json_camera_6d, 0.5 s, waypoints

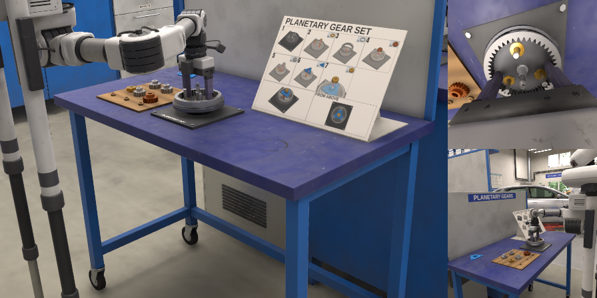R -77 -159 1745, 5 93 37, 68 24 -70, 88. Base. Camera 549, -4 -93 -37
{"arm": {"position": [-0.077, -0.159, 1.745], "rotation": [0.735, -0.281, 0.617, 0.676, 0.241, -0.696], "gripper": 0.088}, "base": [0.000, 0.000, 0.000]}

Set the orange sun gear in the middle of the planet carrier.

{"arm": {"position": [-0.081, -0.203, 1.730], "rotation": [0.735, -0.281, 0.617, 0.676, 0.241, -0.696], "gripper": 0.088}, "base": [0.000, 0.000, 0.000]}
